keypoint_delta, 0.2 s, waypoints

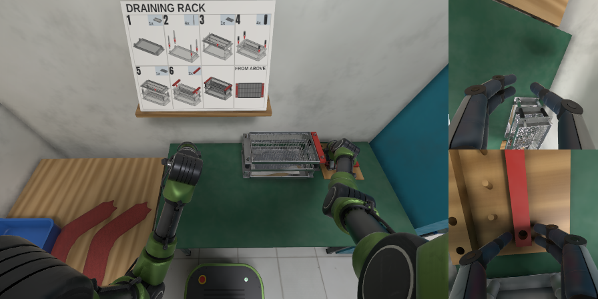R 546 888 537, 21 98 0, -3 1 -100, 35, tips 0 -27 146, 12 25 146, -12 26 146. L -122 652 381, -4 96 26, -16 -26 95, 22, tips 0 20 145, 12 -19 146, -12 -19 146. Base. Head 0 55. Camera 1716, 0 82 57, 100 0 0

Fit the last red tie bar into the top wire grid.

R500502500500500504499501495t500500500i500500500m500500500 L500500500t500500500i500500500m500500500 B500500500
